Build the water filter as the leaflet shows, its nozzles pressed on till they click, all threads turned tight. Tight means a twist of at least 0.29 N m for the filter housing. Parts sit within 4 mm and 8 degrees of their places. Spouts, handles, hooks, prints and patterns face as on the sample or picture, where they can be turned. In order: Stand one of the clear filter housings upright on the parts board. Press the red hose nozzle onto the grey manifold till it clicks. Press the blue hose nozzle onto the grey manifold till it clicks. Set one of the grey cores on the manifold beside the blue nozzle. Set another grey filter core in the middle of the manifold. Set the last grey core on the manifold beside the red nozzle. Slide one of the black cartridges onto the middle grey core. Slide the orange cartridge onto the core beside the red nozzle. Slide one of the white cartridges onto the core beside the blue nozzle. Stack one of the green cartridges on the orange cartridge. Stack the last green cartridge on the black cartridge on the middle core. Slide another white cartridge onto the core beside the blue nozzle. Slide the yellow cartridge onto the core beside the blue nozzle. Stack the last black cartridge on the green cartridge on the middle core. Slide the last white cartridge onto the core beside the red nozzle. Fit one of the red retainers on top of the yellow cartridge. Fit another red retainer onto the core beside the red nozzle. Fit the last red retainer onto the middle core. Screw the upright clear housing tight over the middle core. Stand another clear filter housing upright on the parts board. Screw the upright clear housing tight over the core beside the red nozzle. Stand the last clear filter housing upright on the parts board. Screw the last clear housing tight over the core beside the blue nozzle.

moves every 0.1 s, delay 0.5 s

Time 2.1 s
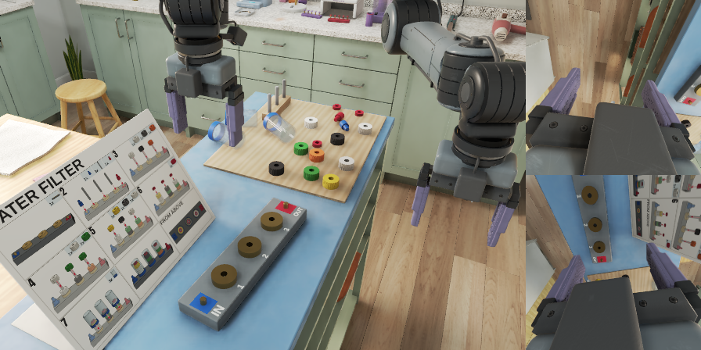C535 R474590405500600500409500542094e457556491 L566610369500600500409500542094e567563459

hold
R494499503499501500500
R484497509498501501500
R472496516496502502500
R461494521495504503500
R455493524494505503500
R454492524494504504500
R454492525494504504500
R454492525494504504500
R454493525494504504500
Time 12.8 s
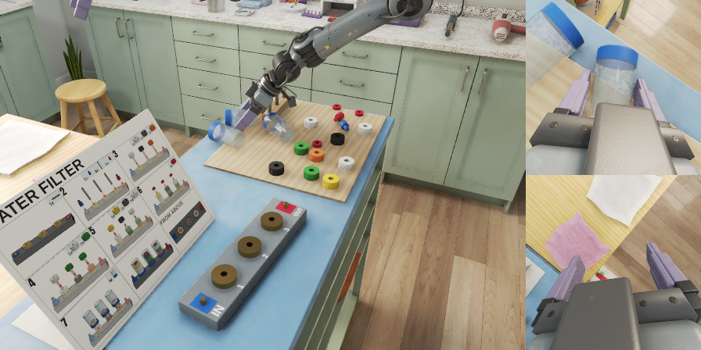C535 R378574534456588480457500590094e474565582 L478654535438579501501500600065e579558509

L500491500500501499500
L500484500500503497500
L502484500499508493500
L503486500499513490500
L503487499499515489500
L504488497498515489500
L504490494497515489500
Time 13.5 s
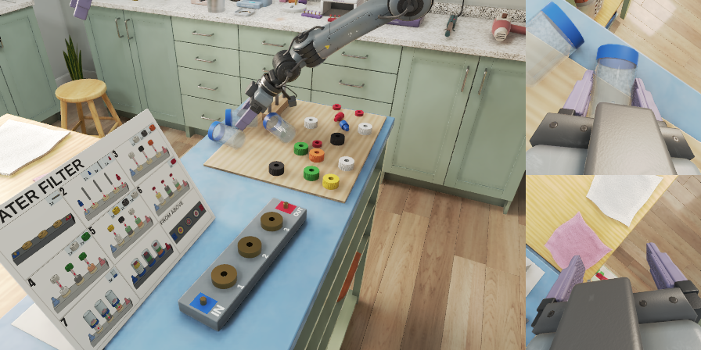C535 R378574534456588480457500590094e474565581 L478652535439579502503500600058e581558508

L505491492496515489500
L506492490496514489500
L507494489495514489500
L506495488495515489500
L506496487494515490500
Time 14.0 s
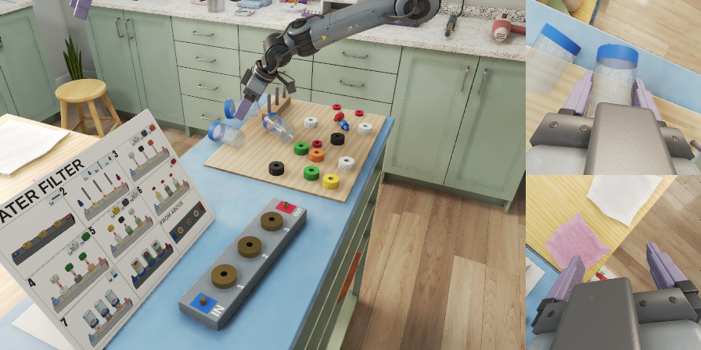C535 R378574534456588480457500590094e474565581 L480644534457590512527500596058e581560502

L506496486493514490500
L507497485493514490500
L506497485493515491500
L506497486492515492500
L506496485491514492500
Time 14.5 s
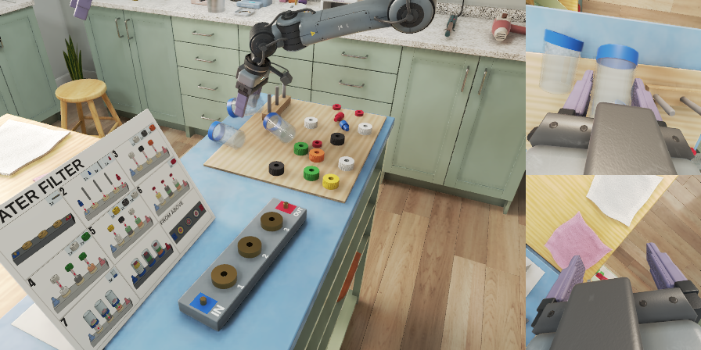C535 R378574534456588480457500590094e474565582 L483641528480597512553500585058e575563493

L506496485491514492500
L505496484491515493500
L505496484491515493500
L505496485490514494500
L504495485490514495500
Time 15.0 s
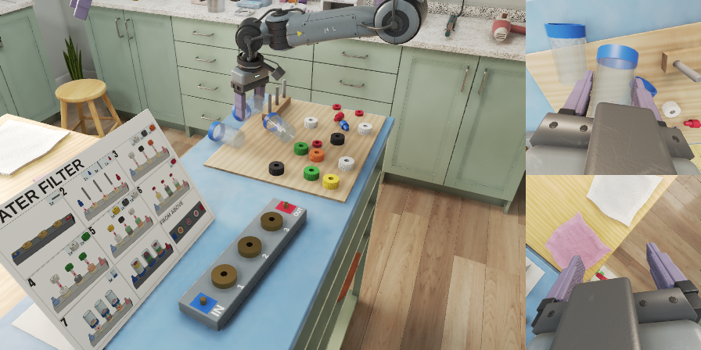C535 R378574534456588480457500590094e474565582 L487639520499600500574501567058e566565481

L504495484490515495500
L504495484489515495500
L504496484489514496500
L503496484489514497500
L503497484489515498500
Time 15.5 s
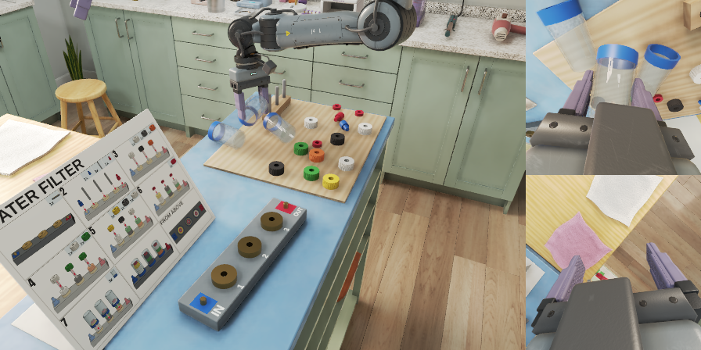C535 R378574534456588480457500590094e474565582 L490637512509598481590501544058e556564470

L503497484488515498500
L502499484488514499500
L501501485489514500500
L501504486489514500500
L501507488489515500500
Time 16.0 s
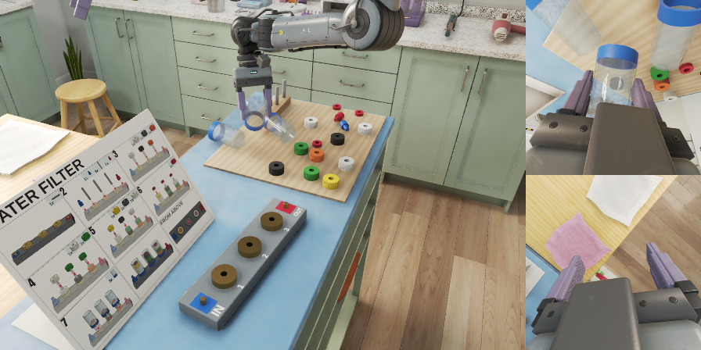C535 R378574534456588480457500590094e474565582 L492634503507591459599500517058e547561460

L500509492489515501500
L499510494489514503500
L498511496489514503500
L497511497490514503500
L498510499492511503500
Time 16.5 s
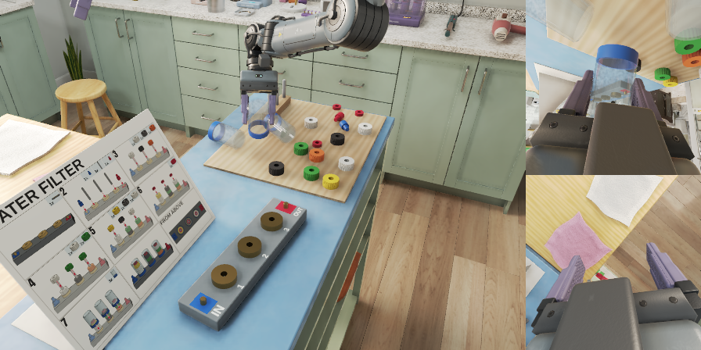C535 R378574534456588480457500590094e474565582 L493635494493579439599500489058e536557454

L499509499495507502500
L499506500497503501500
L499502500499501500500
L500501500
hold
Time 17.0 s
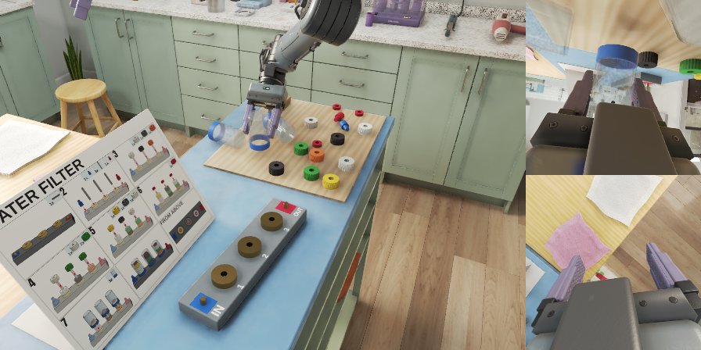C535 R378574534456588480457500591094e474565582 L492641491471565429593500462058e525555458

hold
hold
L500506501
L500513500
L501512501
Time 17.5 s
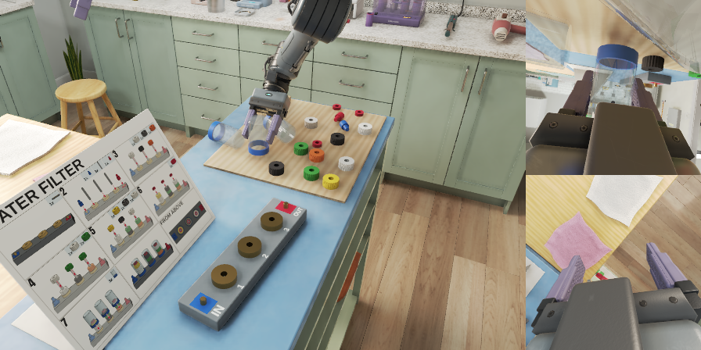C535 R378574534456588480457500590094e474565582 L491643491467561428591500458058e524555460

L501508501
L500504500
hold
hold
L500501499500500501518
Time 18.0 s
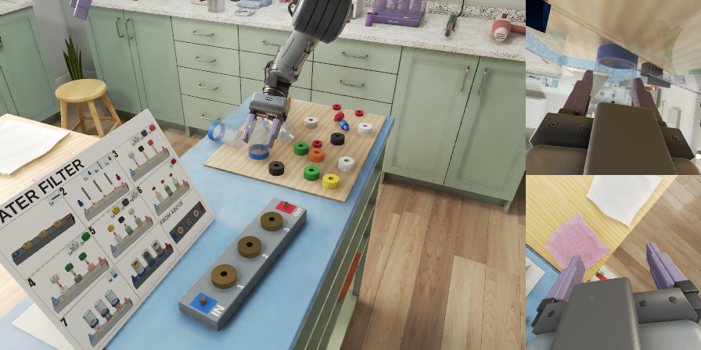C535 R378574534456588480457500590094e474565582 L491647491467561428591500458058e524556462

hold
hold
hold
L500500500
hold
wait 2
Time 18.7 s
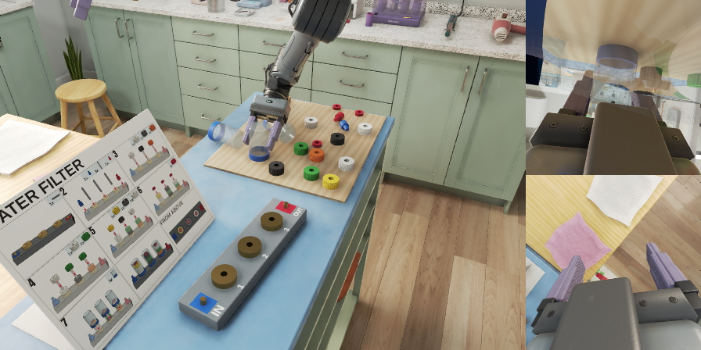C535 R378574534456588480457500590094e474565582 L492648491467561428591500458068e524556463

L500500500503498498500
L501500500507496497500
L502500500510493496500
L502500500512491495500
L502499501514490495500
L502499501514489496500
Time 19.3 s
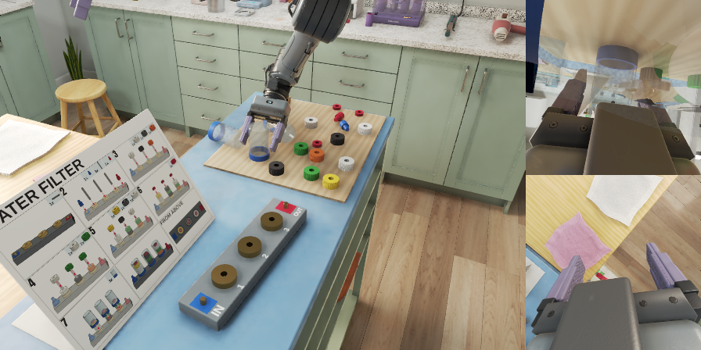C535 R378574534456588480457500590094e474565582 L492648491468563429591500459076e525556462

L501499501514490497500
L501499502515490497500
L501499502515490498500
L501499502515490498500
L500498502515490499500
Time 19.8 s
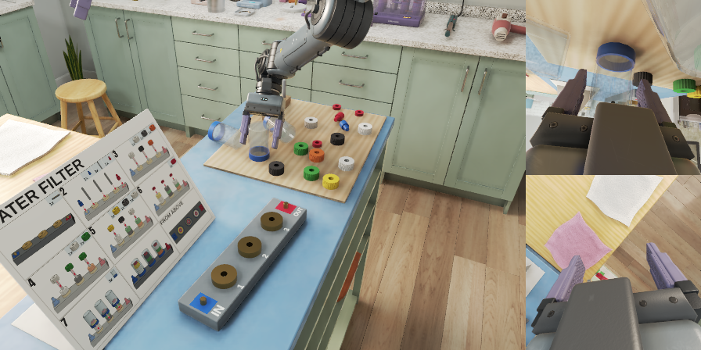C535 R378574534456588480457500590094e474565581 L493648491486580442597500476076e536557454

L500498502514490500500
L500498502514490500500
L499497502515490500500e538505527
L499497502515490501500
L499498502514490502500
